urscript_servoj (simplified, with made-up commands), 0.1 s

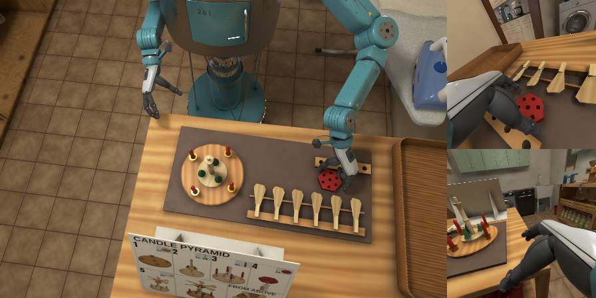R joints -28 0 -3 144 6 -48 52, 367 -168 86, 46 59 -66, 81 -58 4, 96, tips 15 -12 123, 21 106 124, 4 106 125. L joints 49 56 -55 90 28 -61 97, 589 398 47, 26 -22 -94, -65 -76 0, 56, tips 15 1 125, 16 -95 126, 6 -44 75. Torso joints 303. Base. Camera 852 85 1034, -33 -5 -94, -7 100 -3
right: servoj([-0.4932, 0.0049, -0.0480, 2.5082, 0.0996, -0.8461, 0.9148])
right: rq_move(0)
right: set_thumb([0.015, -0.012, 0.123])
right: set_index([0.021, 0.106, 0.124])
right: set_middle([0.004, 0.106, 0.125])
left: servoj([0.8602, 0.9720, -0.9641, 1.5753, 0.4811, -1.0657, 1.6865])
left: rq_move(106)
left: set_thumb([0.015, 0.001, 0.125])
left: set_index([0.016, -0.095, 0.126])
left: set_middle([0.006, -0.044, 0.075])
set_torso([0.303])
set_base([0.000, 0.000, 0.0000])

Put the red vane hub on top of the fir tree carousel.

left: servoj([0.8505, 0.9612, -0.9662, 1.5610, 0.4681, -1.0528, 1.6922])
left: rq_move(115)
left: set_thumb([0.015, -0.002, 0.125])
left: set_index([0.016, -0.091, 0.126])
left: set_middle([0.006, -0.044, 0.074])
